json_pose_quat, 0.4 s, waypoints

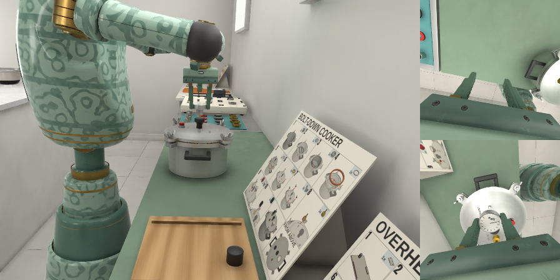R 368 -57 243, 1 0 -100, -100 9 -1, 44. L 412 330 254, 0 0 -100, -13 -99 0, 60. Base. Camera 242 -1114 422, 15 95 -27, 99 -14 4
{"right": {"position": [0.368, -0.057, 0.243], "rotation": [0.001, -0.674, 0.738, -0.002], "gripper": 0.044}, "left": {"position": [0.412, 0.330, 0.254], "rotation": [0.001, -0.998, 0.064, 0.002], "gripper": 0.060}, "base": [0.000, 0.000, 0.000]}

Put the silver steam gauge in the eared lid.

{"right": {"position": [0.368, -0.059, 0.220], "rotation": [0.002, -0.672, 0.740, -0.002], "gripper": 0.034}, "left": {"position": [0.411, 0.329, 0.254]}}
